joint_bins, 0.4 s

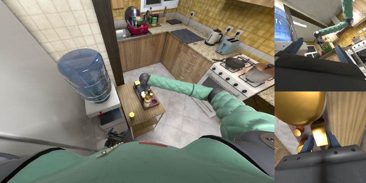R joints 46 38 -73 112 54 -90 50, 621 -100 104, 0 0 -100, -31 95 0, 50. L joints -31 0 0 90 147 -91 -6, 328 128 16, 41 -54 73, -18 -84 -52, 110. Torso joints 845. Base. Head -4 54. Camera 130 -7 831, 58 -4 -81, -7 -100 0

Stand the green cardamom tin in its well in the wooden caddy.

137 127 124 152 135 115 126 133 128 128 128 128 128 128 128 255 128 128 128 128 128 128
